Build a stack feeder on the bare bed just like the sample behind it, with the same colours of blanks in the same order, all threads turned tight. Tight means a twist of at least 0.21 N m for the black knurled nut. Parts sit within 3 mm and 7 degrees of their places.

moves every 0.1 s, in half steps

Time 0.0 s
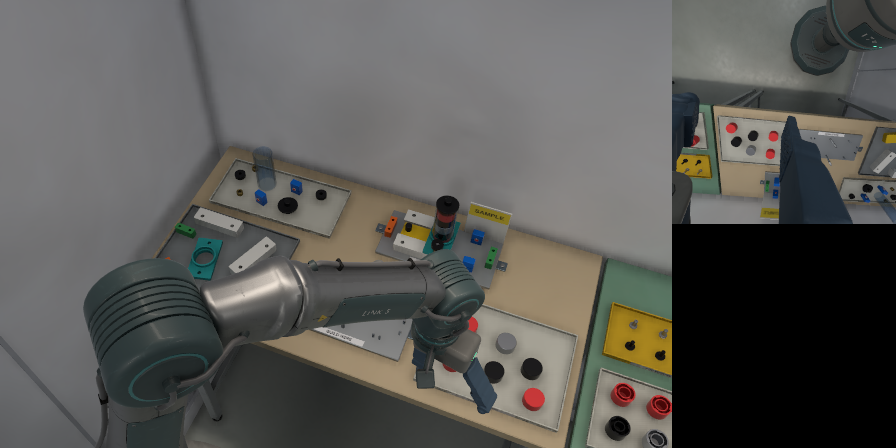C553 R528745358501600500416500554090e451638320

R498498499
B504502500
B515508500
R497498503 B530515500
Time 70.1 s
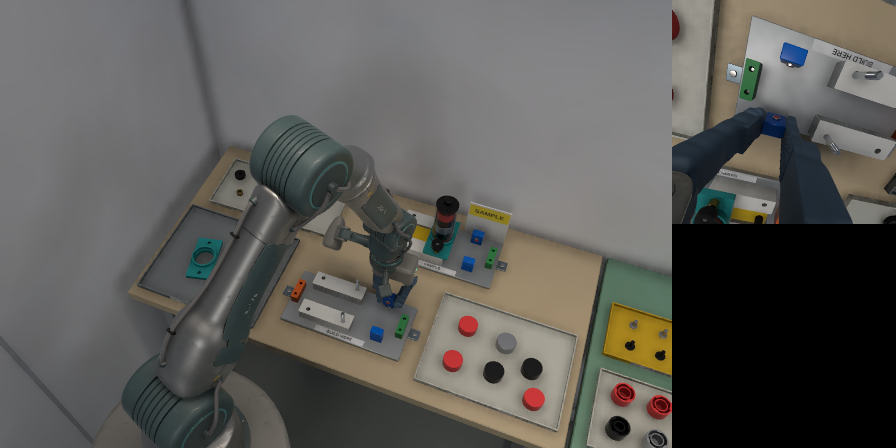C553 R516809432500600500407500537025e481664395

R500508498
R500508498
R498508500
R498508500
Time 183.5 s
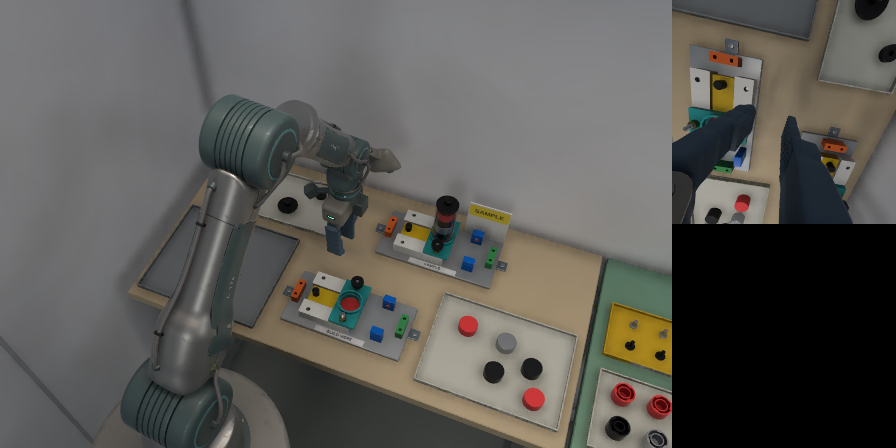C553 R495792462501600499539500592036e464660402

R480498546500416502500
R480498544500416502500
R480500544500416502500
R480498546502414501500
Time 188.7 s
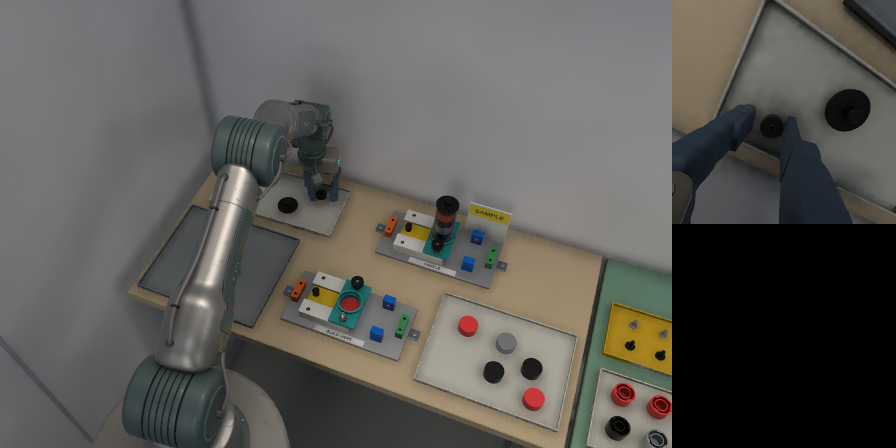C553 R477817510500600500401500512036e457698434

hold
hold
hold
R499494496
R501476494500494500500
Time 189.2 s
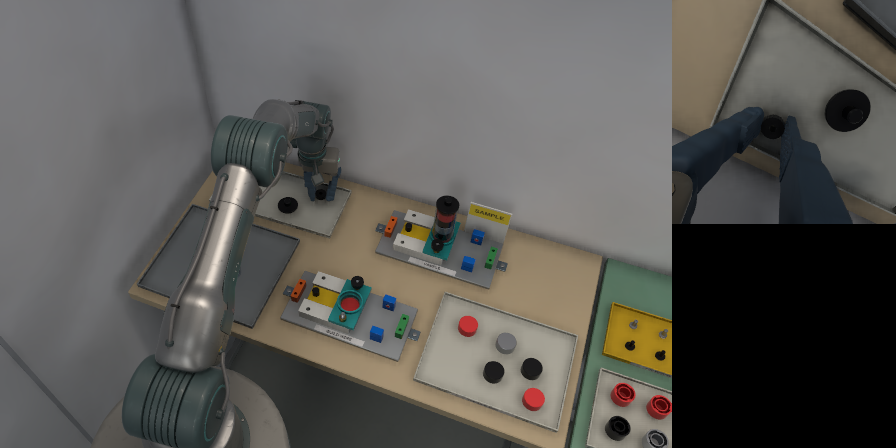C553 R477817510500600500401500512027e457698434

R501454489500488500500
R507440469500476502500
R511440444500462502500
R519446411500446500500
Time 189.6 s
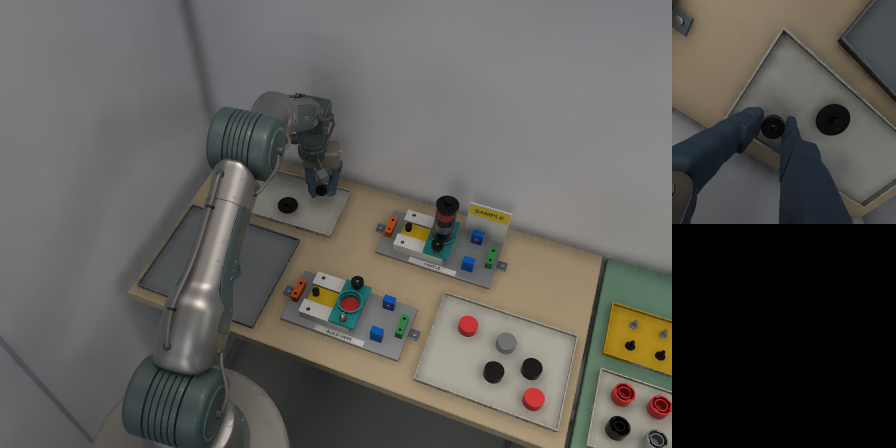C553 R478808505500600501400500495027e457688429

R523454385498432500500
R526464370498422500500
R527470368498418500500
R527476368498416500500
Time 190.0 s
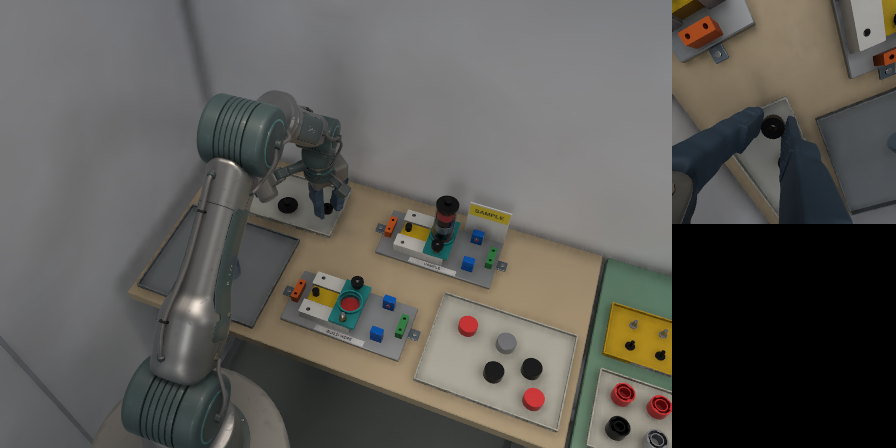C553 R483800481500600501416501446027e459670415

R526480370498414500500
R526482370498414500500
R526482370498414499500
R527484368498416499500
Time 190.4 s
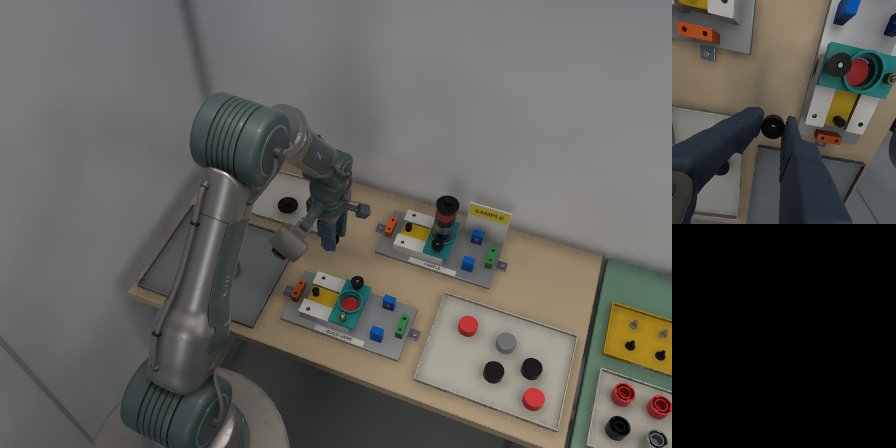C553 R488797455500600501461501408027e462658400

R527486366498416500500
R527490368498420500500
R526494370498426499500
R522500388498440499500
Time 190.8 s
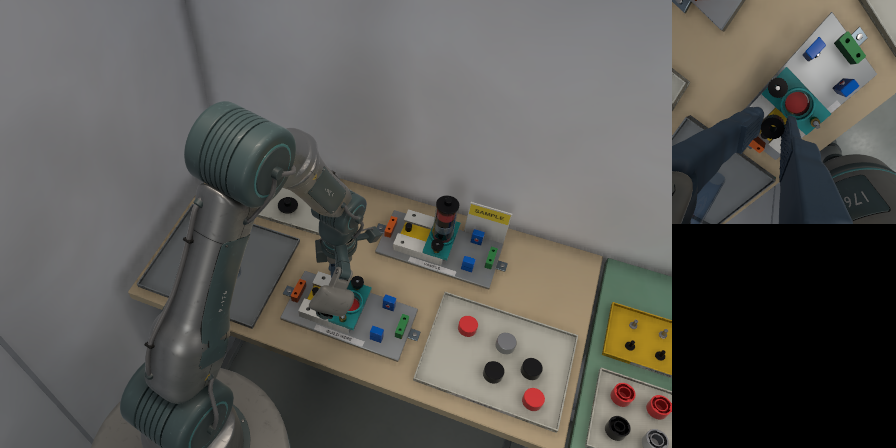C553 R493795429499600501516501401027e464650386

R517508409498454499500
R511518444498472499500
R505526470498484499500
R501520489
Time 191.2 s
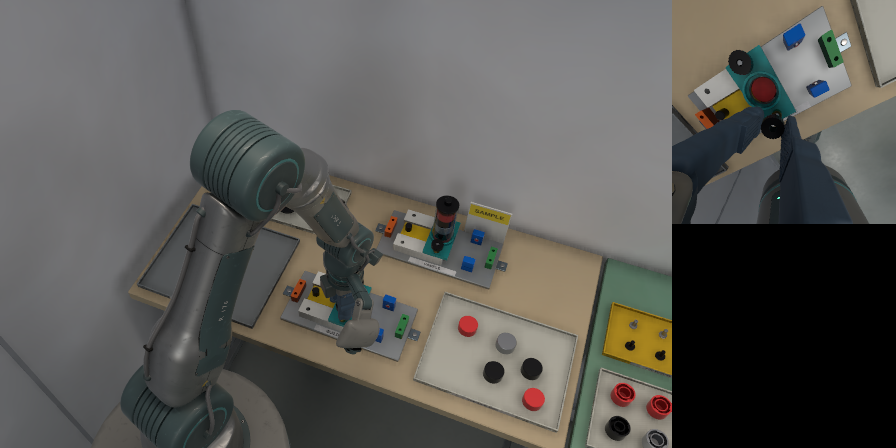C553 R496798416500600500539500408027e467650382

hold
hold
hold
hold
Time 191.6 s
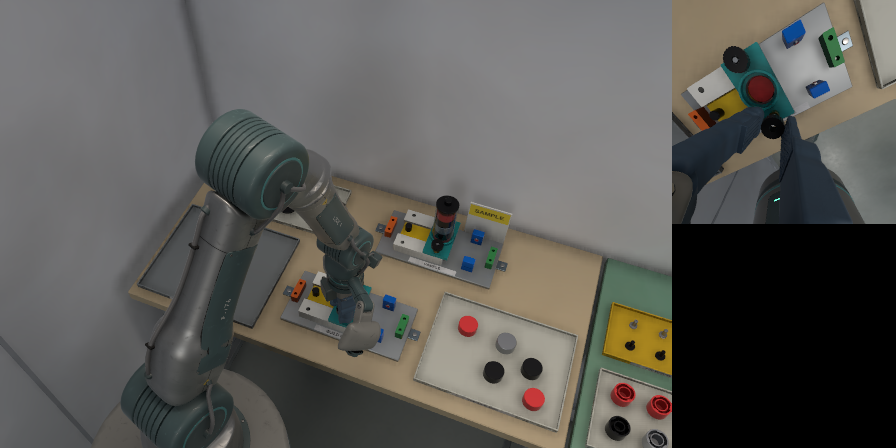C553 R496800415500600500539500408027e468650383

hold
hold
R498500500
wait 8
R498500499
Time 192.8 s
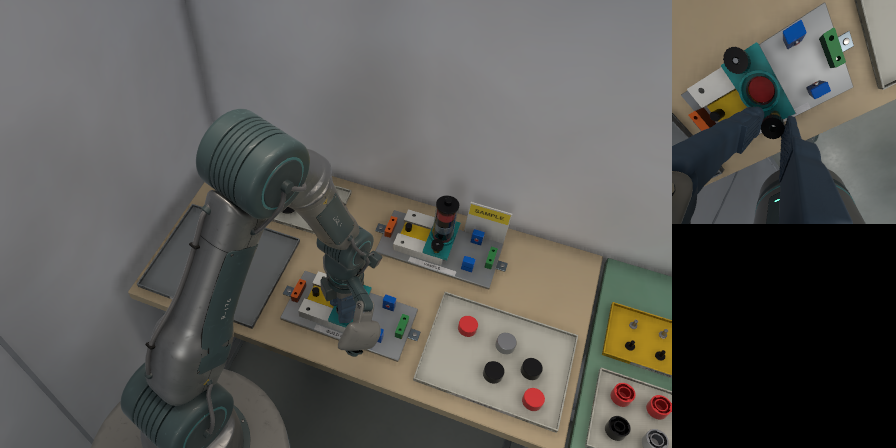C553 R496800416500600500539500408027e468650383

R497504497
R497506497502500500500
R498508499
R498508499
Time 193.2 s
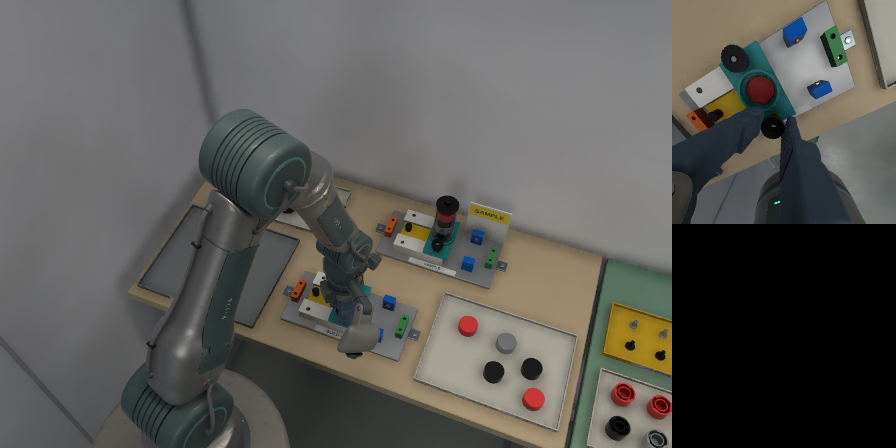C553 R495801415500600500539500408027e469651384

R500508498
R500508498
R498508499
R498510499
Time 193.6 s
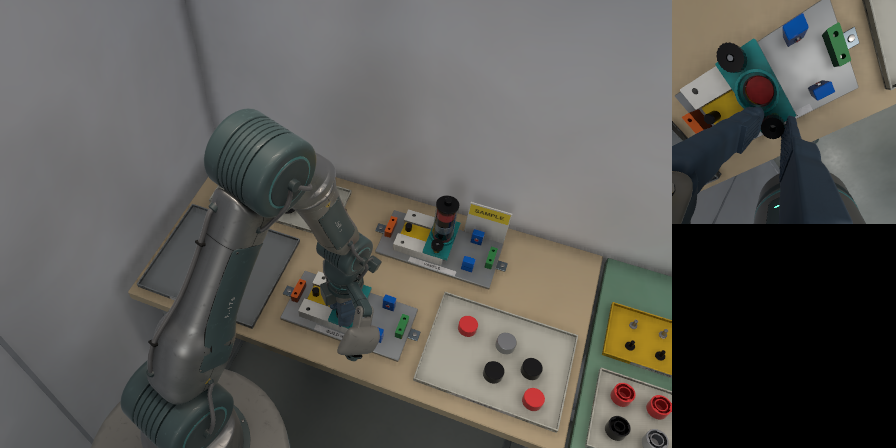C553 R495804415500600501539500408027e470652385

R498510499
R500508498
R498498499
hold
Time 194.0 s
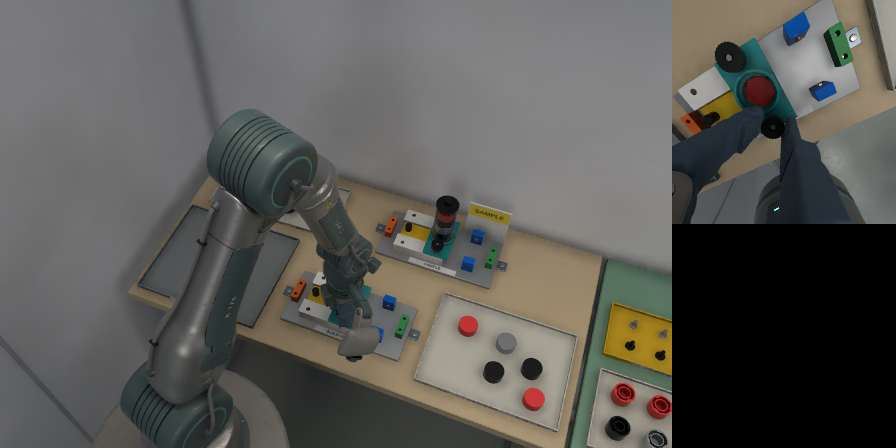C553 R495804416500600501539501408027e470653386

hold
hold
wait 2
R495498497498534500500
R491498496498570500500
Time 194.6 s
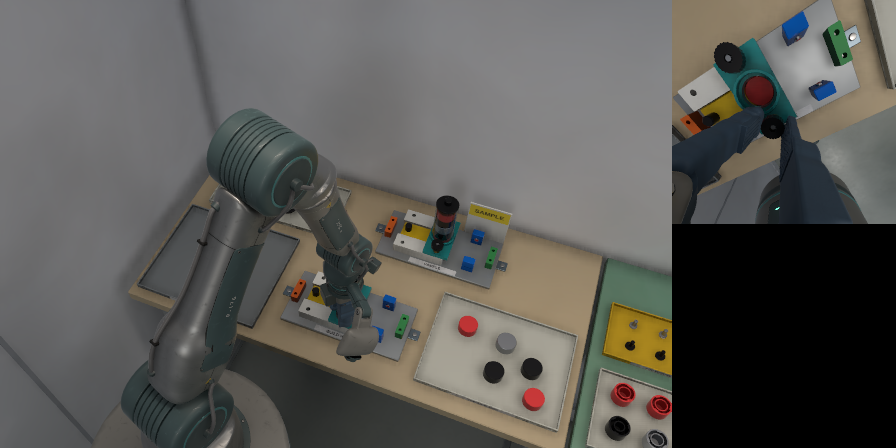C553 R495804415500600500533500405027e470653386

R487498497498598500500
R485498499498610500500
R486498501498618500500
R486498503498620500500
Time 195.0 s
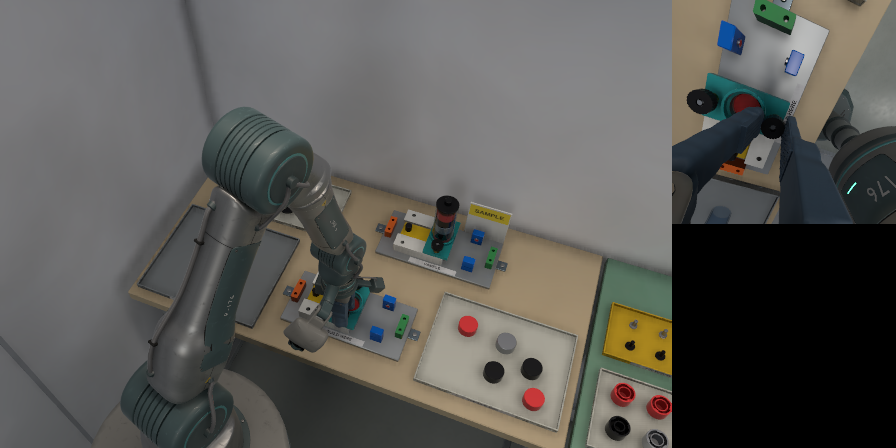C553 R493804416501600500460500408027e469652387

R487498505499620502500
R490498509500620502500
R492498510500620502500
R494498510500620500500
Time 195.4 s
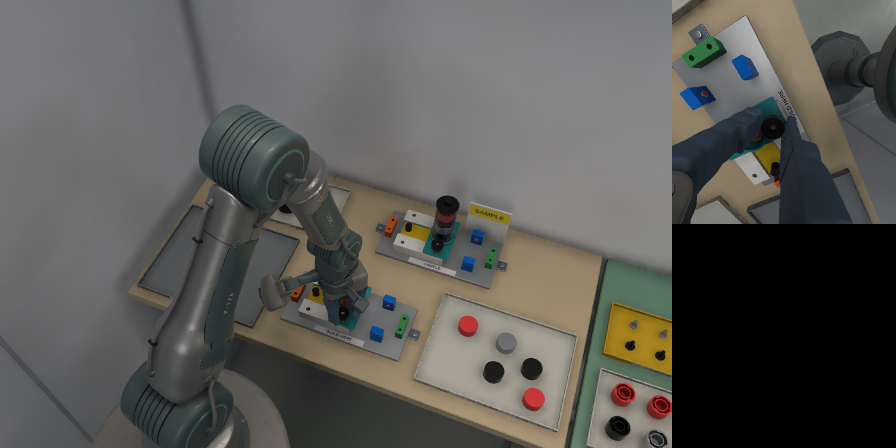C553 R491804418500600499405500469027e468653388

R499498511500622500500
R500498510500622500500
R504498509500622498500
R506498509500620498500
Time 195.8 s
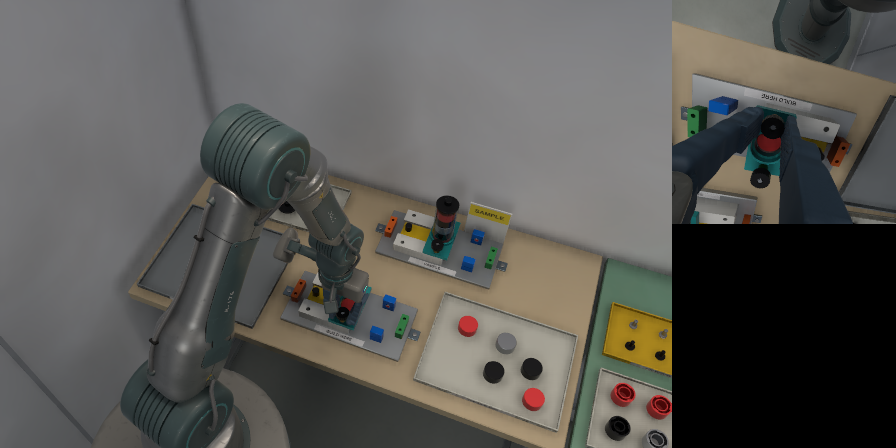C553 R491804420499600499409500541027e468653389

R508498506500622498500
R509498504500622498500
R511498501497622497500
R512498499497620497500
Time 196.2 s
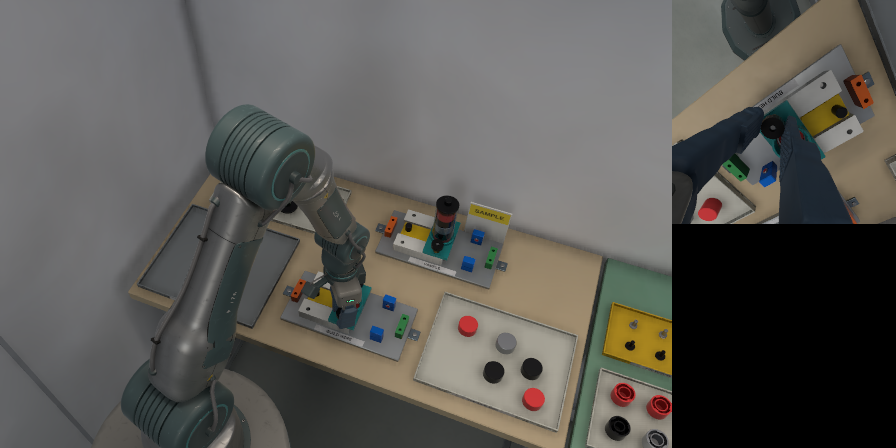C553 R494804422498600500481500598027e469654389

R511498495497620497500
R511498493498622499500
R510498489498622499500
R507498488496620499500
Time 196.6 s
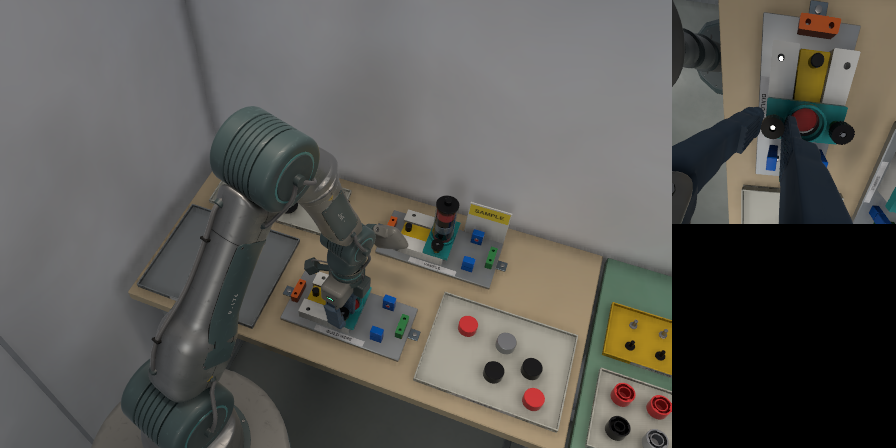C553 R496804421499600501562500579027e471654388

R505498486496620499500
R502498485496620499500
R500498484496616499500
R498498484496608499500
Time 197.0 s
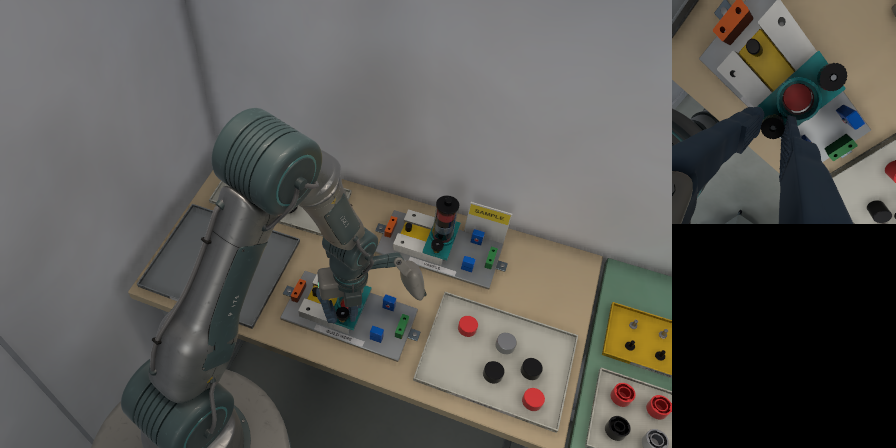C553 R497804419499600501598500517027e471654387

R497498486496590501500
R495498489498572499510
R496498493500542498508
hold
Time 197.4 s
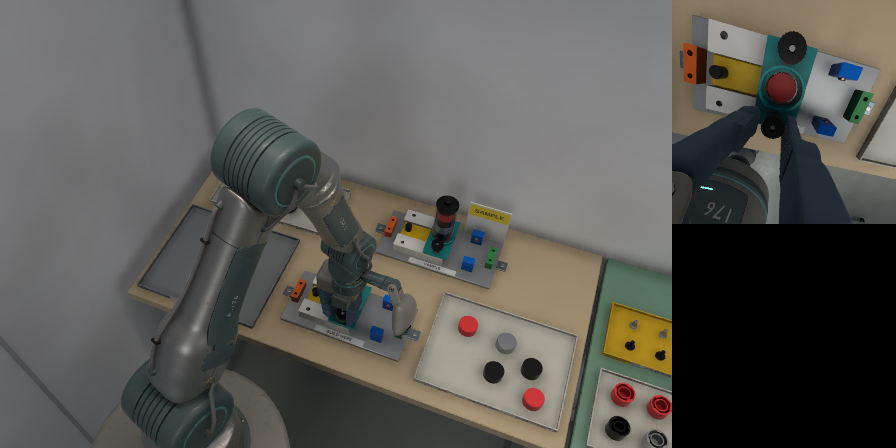C553 R497805417500600500591500459031e471653387

hold
hold
hold
R503498503500468500500
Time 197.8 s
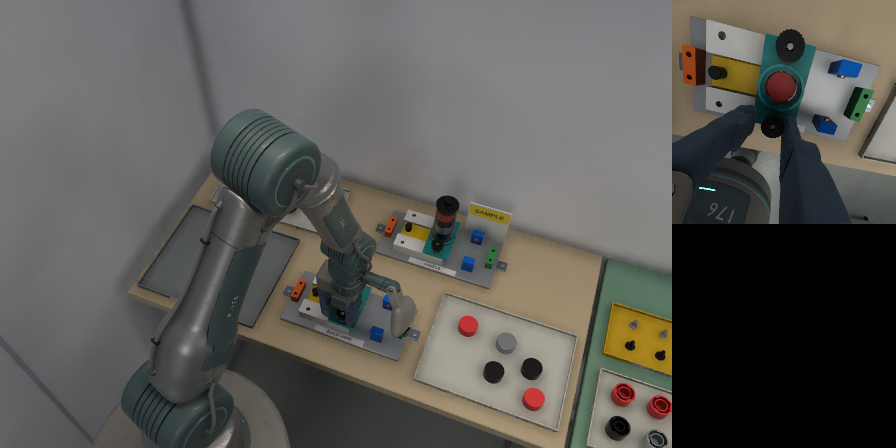C553 R497805417500600500590500457035e471653387

R506496507500434500500
R505496513500404502500
R499498515500392502500
R495498514500386500500
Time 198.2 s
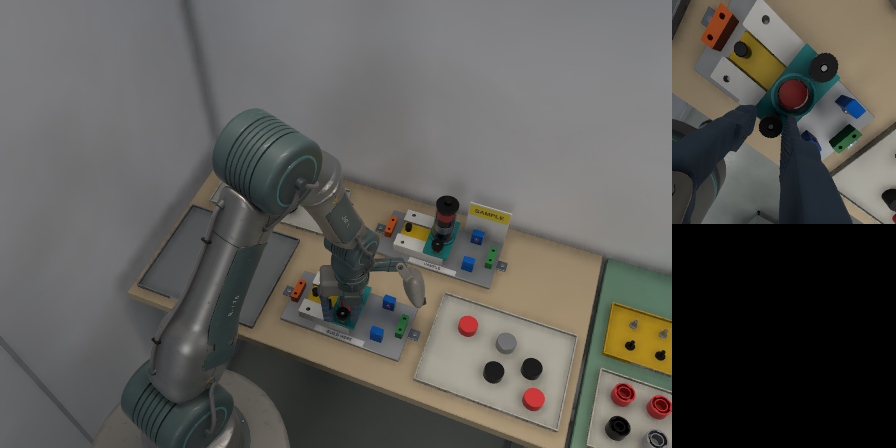C553 R498804419499600499599501514035e472654388

R493498514502384500500
R489498513502384501500
R486498510502384501500
R485498506502384501500
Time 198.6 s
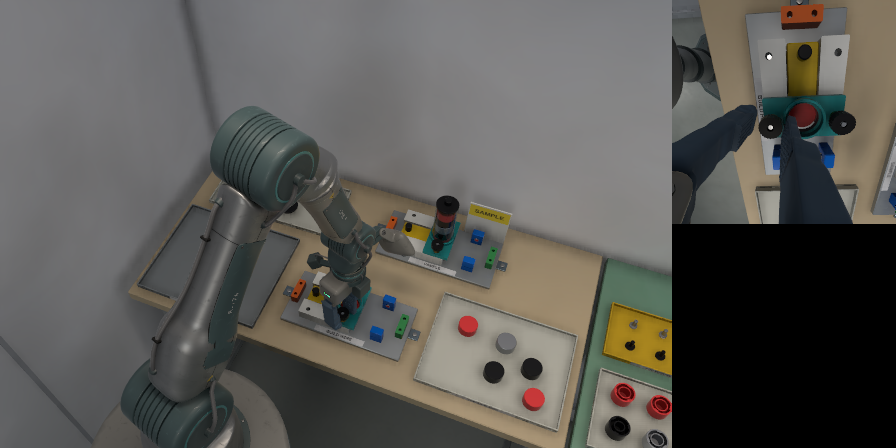C553 R496805422500600499558501582035e470655389

R483496504502384501500
R482498502500384502500
R483498498500384500500
R484498494502386501500
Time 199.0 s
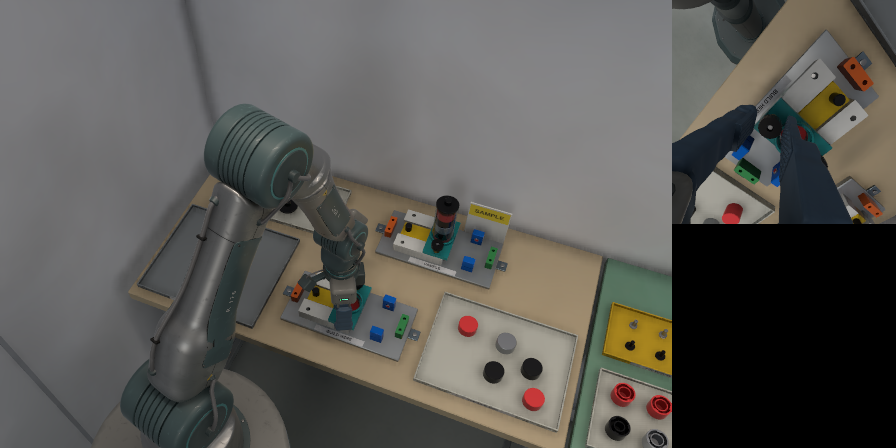C553 R493804423500600499480501598035e469654390

R484496492502386501500
R485498487500384502500
R488498486500384502500
R492498485500384502500
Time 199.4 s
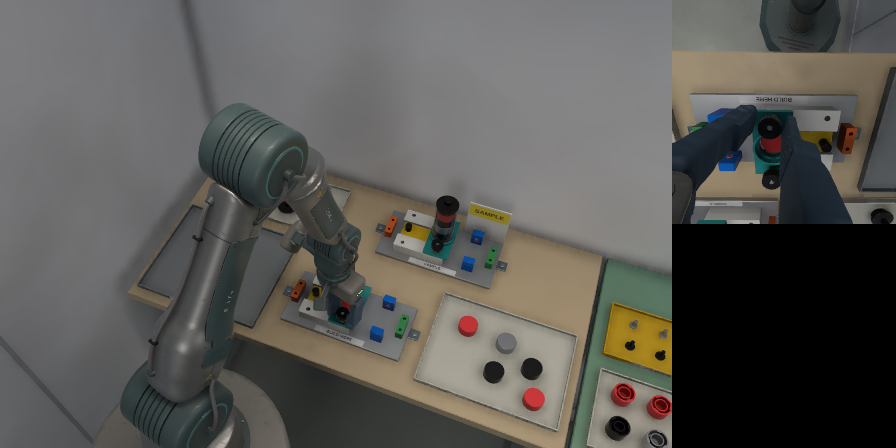C553 R490804421500600500415500553035e467653389

R494498483500384502500
R495498481500384500500
R500498482500384500500
R504498483500384500500
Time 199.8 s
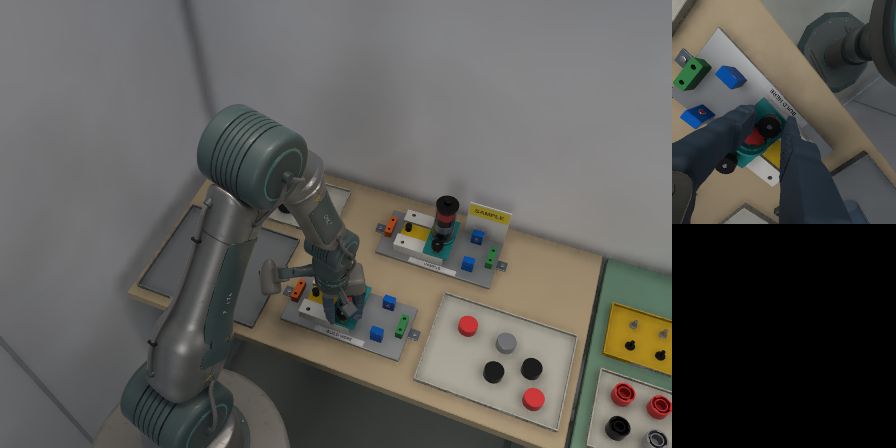C553 R490804418500600500403500475035e467652388

R508498484500386502500
R511498487500390502500
R512498491500398500500
R509498496500414500500
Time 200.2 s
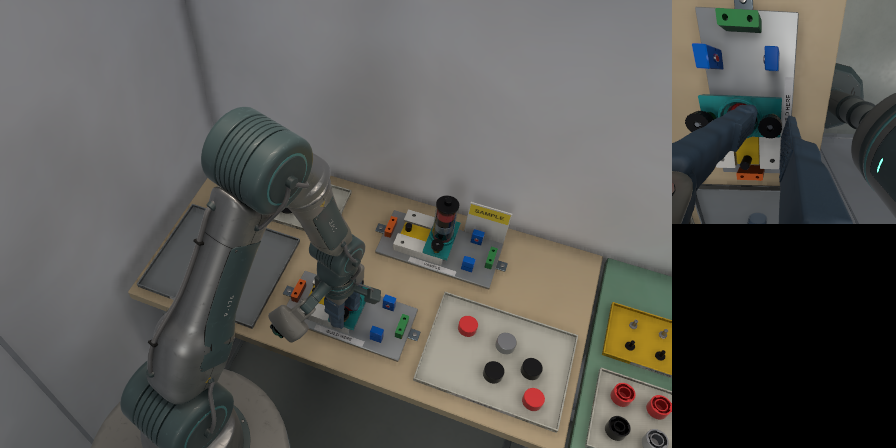C553 R492804415500600500448500414035e469652386

R508498498500434500465
R504498499500462500500
hold
hold
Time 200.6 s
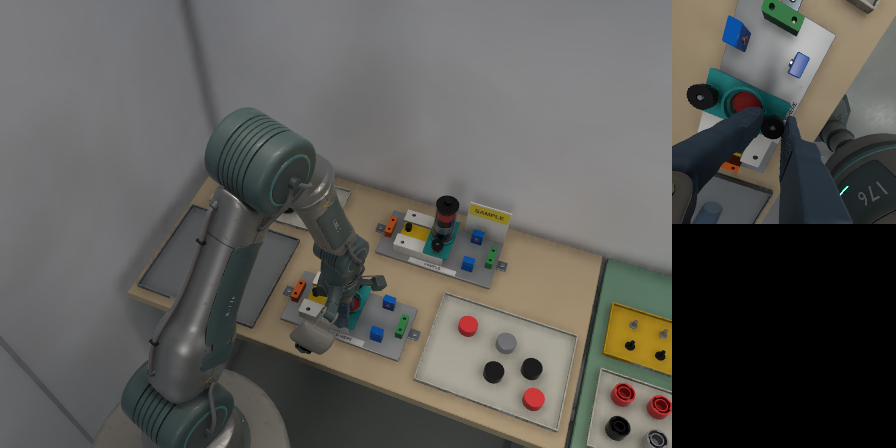C553 R493804415499600500477500403027e470653386

hold
hold
R494498499500532498500
R490498500500568498500
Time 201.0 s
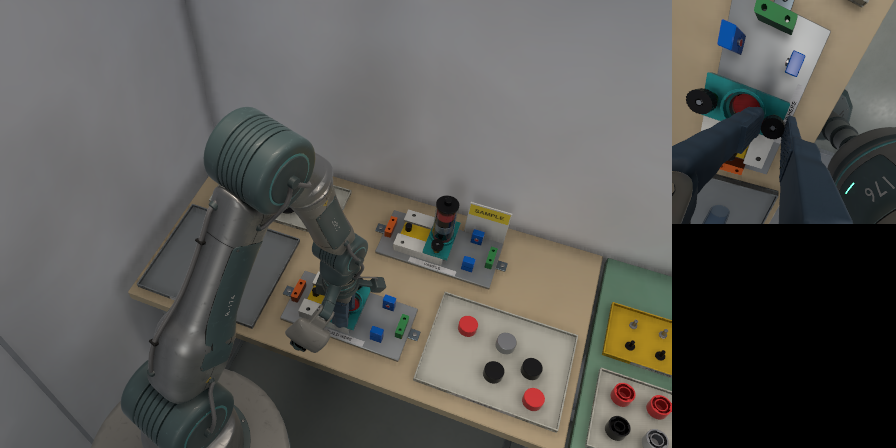C553 R493804415500600499464500407027e469653386

R488498503500596498500
R487498505500608500500
R488498509500614500500
R490498511502616500500
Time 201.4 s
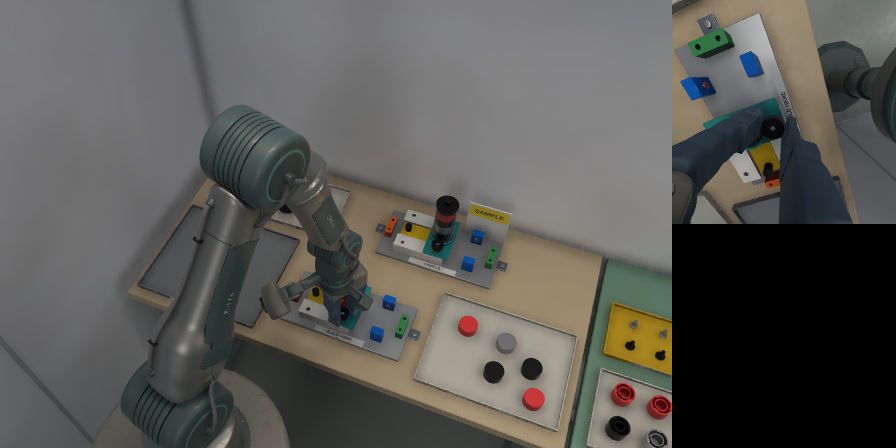C553 R491804417500600499410500456027e468653388

R495498512502616500500
R497498511502616500500
R499498513502616500500
R503498512501616498500
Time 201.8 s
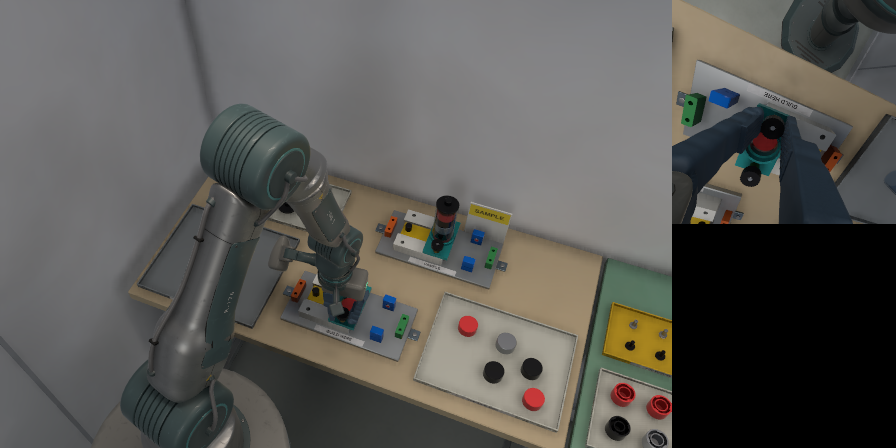C553 R491805420499600499407499536027e468653389

R504498509501616498500
R508498508500616498500
R510498506500616498500
R511498503499616496500
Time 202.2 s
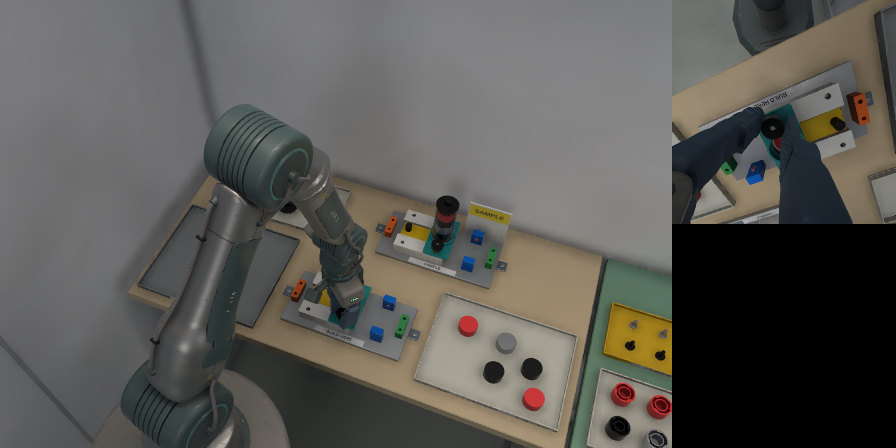C553 R493805422499600500462499592027e469654389

R513498501499616496500
R512498497497616497500
R511498495498616499500
R511498493498616499500
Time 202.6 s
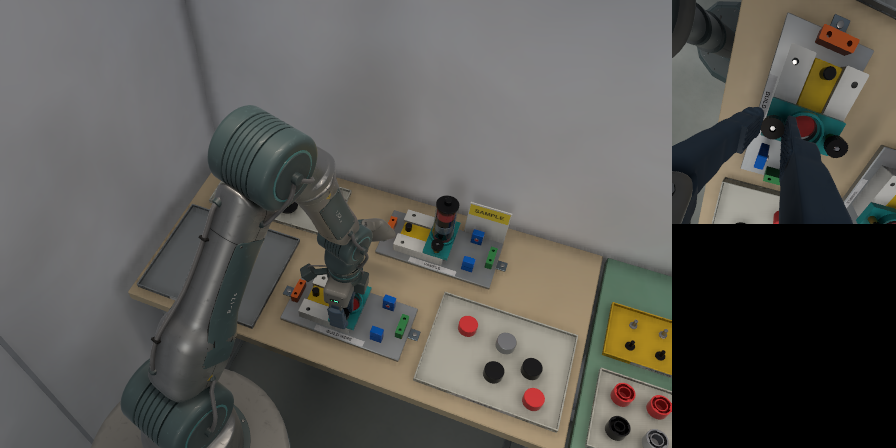C553 R495805422499600501542500591027e470654389

R510498489498614499500
R507498488498614499500
R505498486496616499500
R502498485496616499500
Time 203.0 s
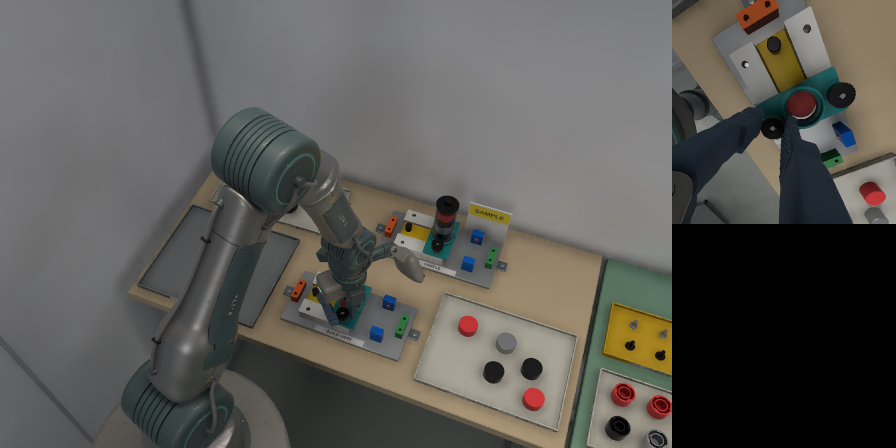C553 R497805420500600501595500532027e471654388

R500498484496610501500
R498498484498602500500
R497498486498584500500
R495498489498566500510
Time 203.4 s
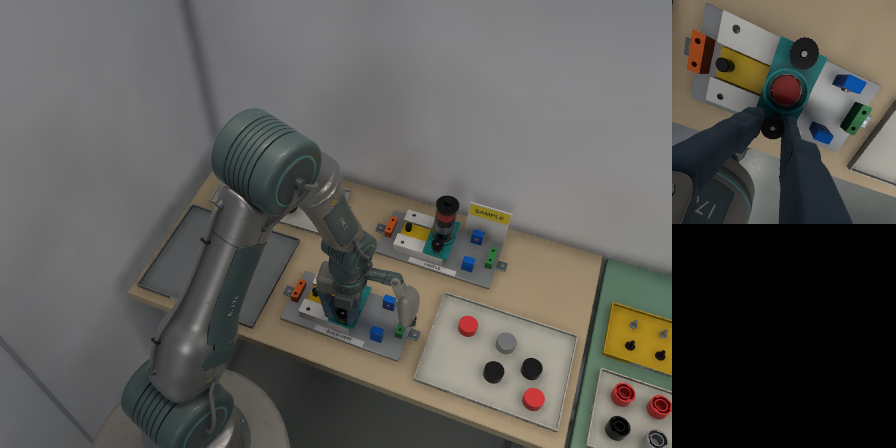C553 R497805418500600501594500467027e471654387

R496498493498538500508
hold
hold
hold
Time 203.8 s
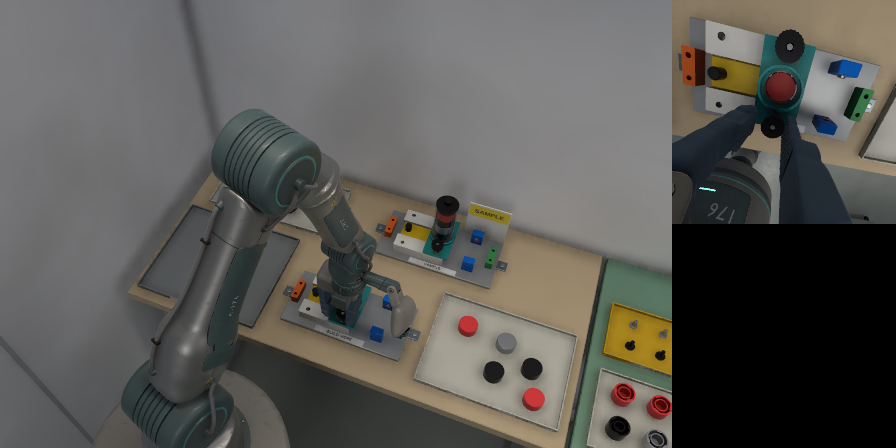C553 R497805417500600500590500457035e471654387

hold
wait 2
R503498503500468500500
R506498507500434500500
R505498511500406500500
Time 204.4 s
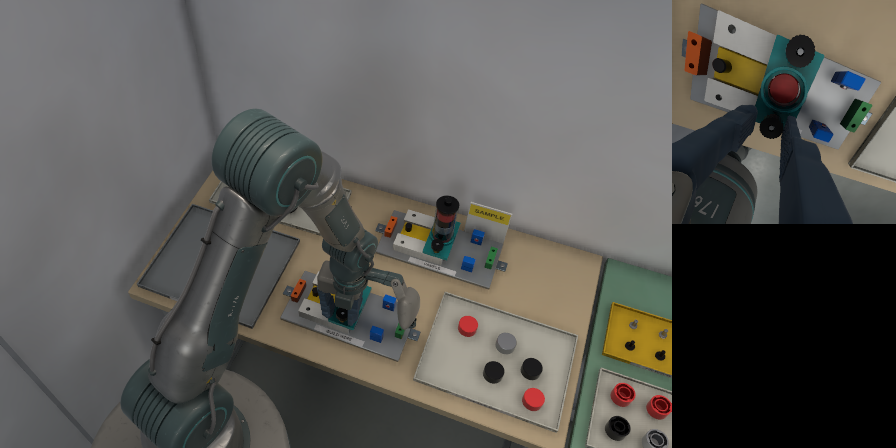C553 R498805418500600499597500477035e472654387

R499496513502392501500
R495496514502386501500
R493498514502384500500
R489498513502384500500
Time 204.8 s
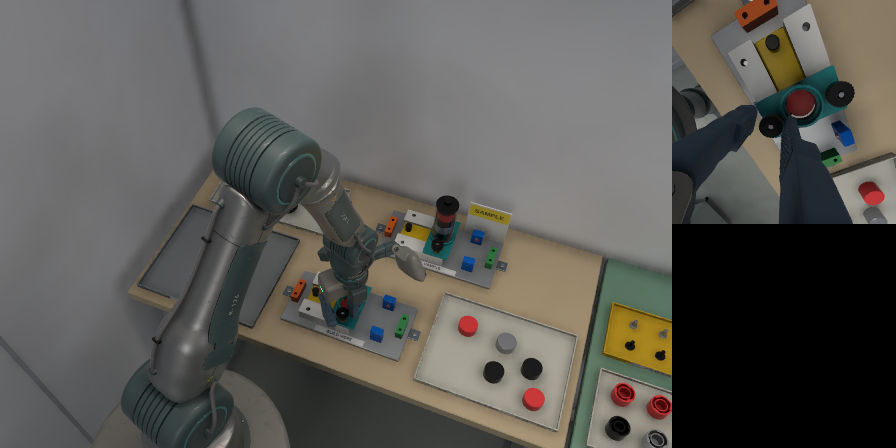C553 R498805420500600500591500542035e471655389

R486498512500384502500
R485496506500384502500
R483498504502384501500
R482498500502384501500
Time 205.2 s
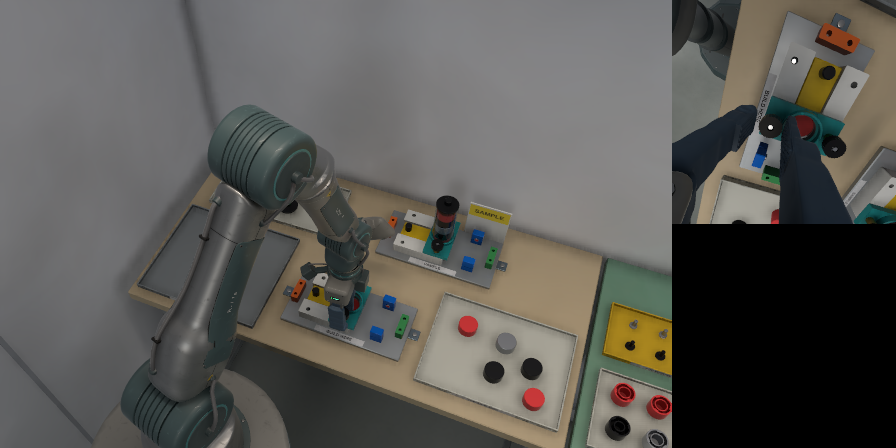C553 R495805423500600499521501598035e470654390

R483498498502384501500
R484498494500384502500
R484498492500386502500
R485498489500384500500
